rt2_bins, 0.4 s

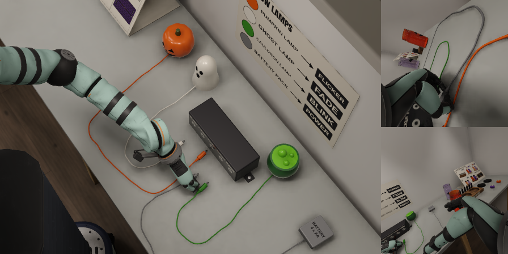R 361 -287 265, 32 85 -42, 93 -38 -4, 81, tips 13 -10 103, 18 89 104, 3 90 105. L 512 121 0, 33 15 -93, -42 91 0, 3, tips 14 -27 91, 16 -50 91, 5 -37 62. Base. Camera 465 -462 1641, 3 41 -91, 100 -9 -1

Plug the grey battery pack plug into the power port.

0 128 128 128 128 128 128 0 128 128 128 128 128 128 128 128 128 128 128 128 128 128 128 255 129 124 126 128 131 126 128 128 126 128 128 128
